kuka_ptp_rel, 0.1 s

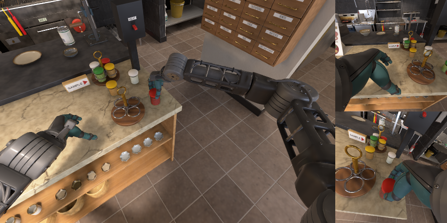R joints 71 61 -71 93 58 -61 58, 650 -348 117, 6 19 -98, 95 -32 0, 49, tips 15 14 124, 23 77 125, 6 78 125, -10 41 58. L joints 79 30 -80 100 45 -61 94, 619 -25 173, 12 -51 -85, -99 -15 -5, 84, tips 15 3 125, 23 -96 125, 7 -96 125, -10 -40 66. Torso joints 331. Head -41 52. Camera 217 -50 627, 47 -41 -78, -66 -75 0

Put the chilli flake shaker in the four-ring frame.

R: PTP_REL {A1 1.02, A2 -3.51, A3 0.41, A4 -4.31, A5 1.19, A6 -0.04, A7 -3.51}
R: GRIP(33.8)
L: GRIP(84.1)
